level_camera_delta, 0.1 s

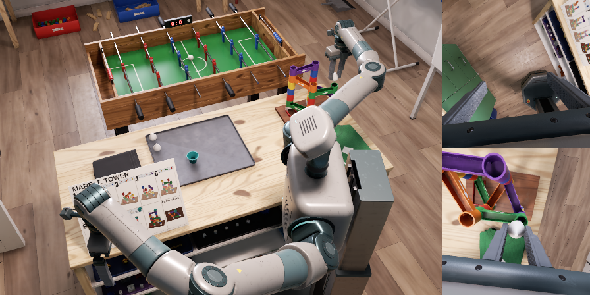R 523 1344 1775, -1 100 -1, 94 2 35, 34. L -316 1109 654, 0 100 0, 3 0 100, 128. Base. Camera 1610, -1 72 70, 100 2 0

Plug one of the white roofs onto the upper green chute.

R510516506501500499490 L500500500500500500500 B500500500
